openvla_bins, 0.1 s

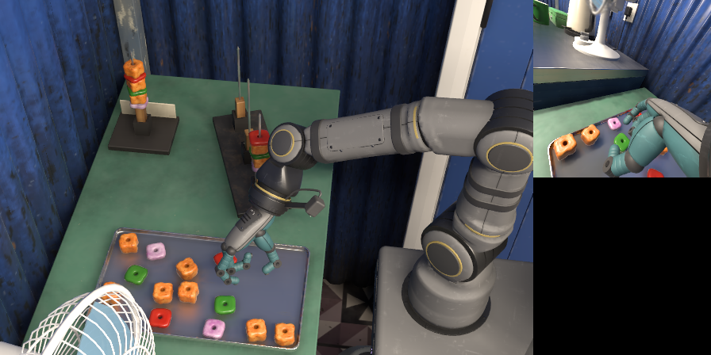R -23 156 1150, 15 90 42, -93 28 -25, 24, tips 13 14 91, 13 64 92, 6 37 62. Base. Camera 1814, 0 -68 -74

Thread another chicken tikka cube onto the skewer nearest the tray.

128 137 131 128 128 128 75 128 128 128 128 128 128 128 128 128 128 128 128
